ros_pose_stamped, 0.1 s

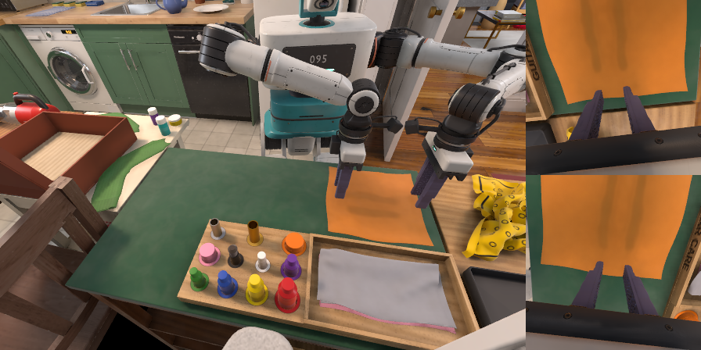R 426 42 52, 5 -1 -100, 98 -19 5, 36. L 466 238 52, 6 -1 -100, -98 20 -6, 36. Base. Camera 873 -146 553, -71 -3 -70, 0 100 -5
right_pose: {position: {x: 0.4264, y: 0.0416, z: 0.0525}, orientation: {x: 0.771, y: 0.636, z: 0.016, w: 0.020}}
right_gripper: {position: 0.0358}
left_pose: {position: {x: 0.4663, y: 0.2379, z: 0.0523}, orientation: {x: -0.633, y: 0.773, z: -0.023, w: 0.018}}
left_gripper: {position: 0.0359}
base: {forward: 0.0000, left: 0.0000, turn_left: 0.000}

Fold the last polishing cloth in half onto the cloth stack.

right_pose: {position: {x: 0.4158, y: 0.0443, z: 0.0435}, orientation: {x: 0.772, y: 0.636, z: 0.003, w: 0.004}}
left_pose: {position: {x: 0.4553, y: 0.2419, z: 0.0439}, orientation: {x: -0.634, y: 0.773, z: -0.005, w: 0.002}}
